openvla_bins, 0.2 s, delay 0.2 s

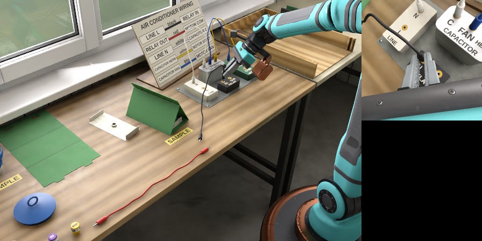R 175 -182 1594, -63 67 38, -16 -60 79, 10. Base. Camera 885, 0 -80 -60

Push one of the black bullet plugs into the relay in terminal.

128 131 130 128 128 128 0 128 128 128
